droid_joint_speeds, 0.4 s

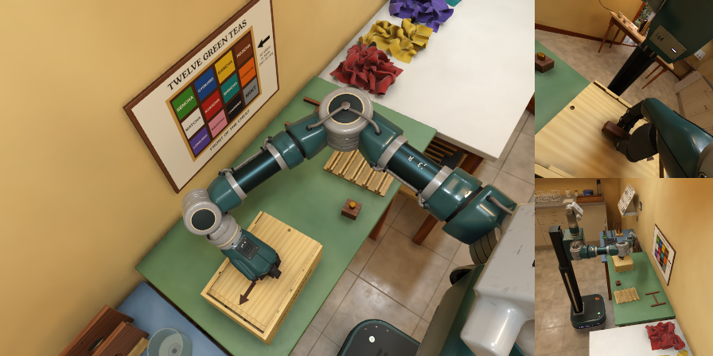R joints 96 15 -104 83 131 -97 -116, 433 18 98, -2 -3 -100, -100 -2 2, 13, tips 16 32 124, 23 59 126, 6 60 125, -10 43 56, -22 41 51. Torso joints 625. Base. Camera 220 189 887, 36 -39 -85, -82 -57 -9

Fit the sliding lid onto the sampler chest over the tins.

[-0.01, -0.02, 0.01, 0.00, 0.00, 0.00, 0.02, 1.00, -0.002, -0.025, 0.013, 0.003, 0.014, 0.007, 0.000, 0.013, 0.007, 0.000, 0.000, 0.000, 0.000, 0.000, 0.000, 0.000, 0.000, 0.000, 0.000]
